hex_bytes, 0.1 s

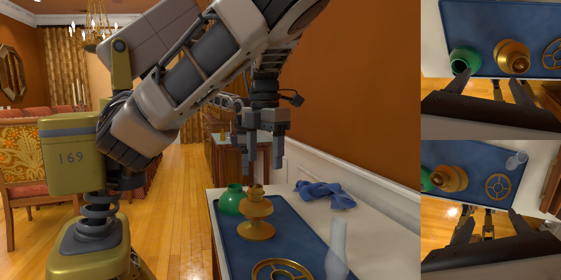R 120 154 570, 0 100 0, 50 0 -87, 74. L 111 253 838, 1 100 0, -11 0 -99, 84. Base. Camera 1217, -1 18 98, 100 4 0

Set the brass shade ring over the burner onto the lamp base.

81B83591A8037FE7AD53C7D778980F80080571F3D2800800800
